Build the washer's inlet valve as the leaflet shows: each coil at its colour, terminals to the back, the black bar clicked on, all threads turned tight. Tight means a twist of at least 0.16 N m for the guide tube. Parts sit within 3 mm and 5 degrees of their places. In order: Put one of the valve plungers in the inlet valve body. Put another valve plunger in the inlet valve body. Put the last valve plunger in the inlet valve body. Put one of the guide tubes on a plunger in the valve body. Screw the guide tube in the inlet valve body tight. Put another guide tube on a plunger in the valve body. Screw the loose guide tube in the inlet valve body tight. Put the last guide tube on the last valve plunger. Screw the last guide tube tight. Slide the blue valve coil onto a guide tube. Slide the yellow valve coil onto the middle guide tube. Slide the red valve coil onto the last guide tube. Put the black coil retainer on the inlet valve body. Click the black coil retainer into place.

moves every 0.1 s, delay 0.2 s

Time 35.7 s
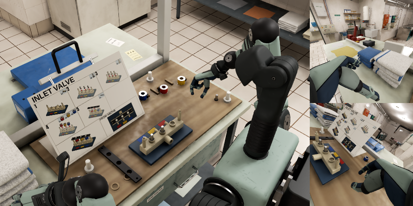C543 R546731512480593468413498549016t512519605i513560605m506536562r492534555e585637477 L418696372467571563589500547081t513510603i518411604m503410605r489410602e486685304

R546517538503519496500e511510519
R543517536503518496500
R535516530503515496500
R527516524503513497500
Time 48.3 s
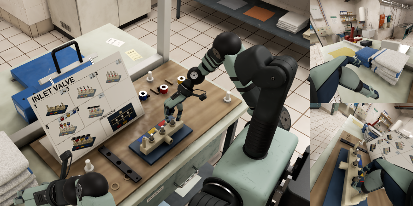C543 R518742485502597474403495474013t513521605i513558606m505536562r492534555e558647473 L420699378473575560593505536072t513504605i520421606m505417605r492466555e485683305

R510473510498510501500 L515522547483525503500t500490500i500511500m500511500e489481521
R516476515496518501500 L515523547483526503500t500489500i500510500m500511500e487482526
R522478520493524501500 L515525548484526503500t500493500i500504500m500507500
R526479524492528502500 L515527548484525502500t500496500i500504500m500505500
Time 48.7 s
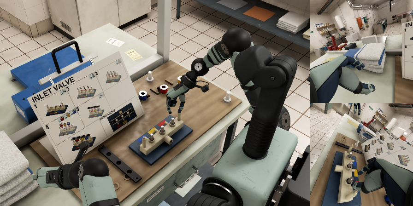C543 R520732488499596473401494485014t513521605i513558606m505537562r492534555e563642470 L425708395488587548599512503050t513493605i520432606m505429605r492466555e482677311

R528478525492530502500 L515529550483525502500t500497500i500502500m500504500
R529478526492530502500e516490490 L516531550483525503500t500496500
R529479525492530501500e504493487 L515532549484525503500t500495499i500503499m500503499
R528479525492530501500e498495487 L513531545485524503500t501485497i499508498m500507498r500500498
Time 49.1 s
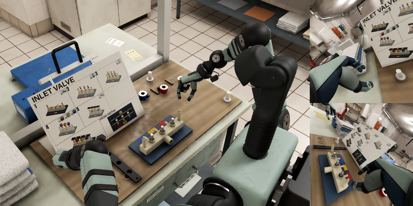C543 R532722500480591465406493534014t513521605i513558606m505537562r492534555e577635467 L433723419500597523590510458036t513486605i520437606m505437605r492466555e475666333

R528479525492530502500e500496487 L512529539486521502500t500499500i500501500m500501500r500501500
R529481524494530503500e497498488 L510526529490515502500i500497501m500498501r500500501
R529482522496530505500e498497488 L507525516495509501500t499507501m500496501r500500501
R527484521497530507500e496499490 L503521506
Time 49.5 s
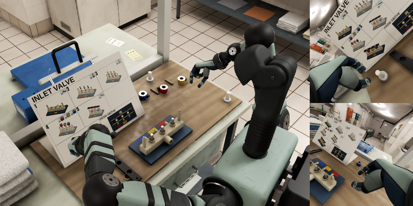C543 R544713511462587468432496573014t513521605i513558606m505537562r492534555e577633461 L437736436500600502573501431028t513481604i519440605m505440605r492467555e471665354

R526484520497530508500e491501491 L501514500500501500500
R526485520497530507500 L500508499
R526485521498530507500e486502490 L500504499
R526486522498530507500e480506492
